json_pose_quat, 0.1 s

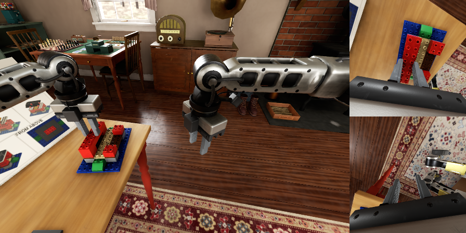R 369 -165 88, 0 0 -100, -97 -25 0, 38. L 518 141 82, 0 0 -100, -24 -97 0, 25. Base. Camera 123 -24 404, 76 -22 -62, -28 -96 0
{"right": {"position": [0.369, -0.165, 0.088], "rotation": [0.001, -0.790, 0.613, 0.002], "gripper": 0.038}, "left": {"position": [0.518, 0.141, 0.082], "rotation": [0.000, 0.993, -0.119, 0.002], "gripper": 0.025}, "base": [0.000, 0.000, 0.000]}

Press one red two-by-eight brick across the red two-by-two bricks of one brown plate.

{"right": {"position": [0.370, -0.165, 0.089]}, "left": {"position": [0.519, 0.141, 0.081], "rotation": [0.001, 0.993, -0.119, 0.000], "gripper": 0.015}}
